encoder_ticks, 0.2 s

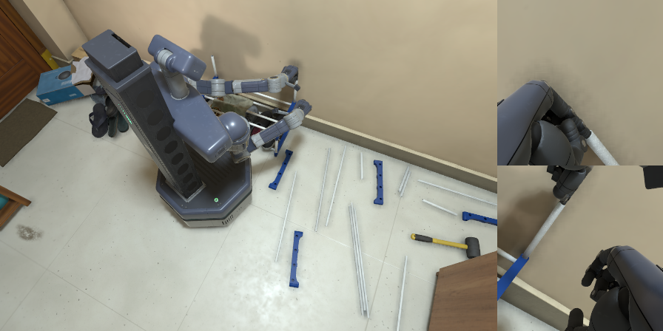R joints -37 22 59 106 19 -74 -43, 539 -202 374, 33 10 -94, 90 28 34, 18, tips 17 24 106, 17 70 107, 6 43 74, -10 40 66, -22 39 59. L joints -13 54 -49 59 -22 -71 76, 675 -59 417, 49 1 -87, -85 -24 -48, 0, tips 21 -44 80, 17 -49 125, 7 -43 74, -10 -40 66, -22 -38 60. Torso joints 41. Base. Camera -304 -717 1586, 31 36 -88, 69 -72 -5
1628,2300,2720,3254,2261,1201,1555,18,17,24,106,17,70,107,6,43,74,-10,40,66,-22,39,59,1900,2667,1492,2725,1802,1243,2915,0,21,-44,80,17,-49,125,7,-43,74,-10,-40,66,-22,-38,60,41,0,0,2048

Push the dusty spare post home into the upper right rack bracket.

1629,2303,2719,3253,2259,1200,1555,18,17,24,106,17,70,107,6,43,74,-10,40,65,-22,39,59,1894,2671,1499,2702,1824,1242,2905,0,22,-44,80,21,-33,118,7,-43,74,-10,-40,66,-23,-39,61,40,0,0,2048
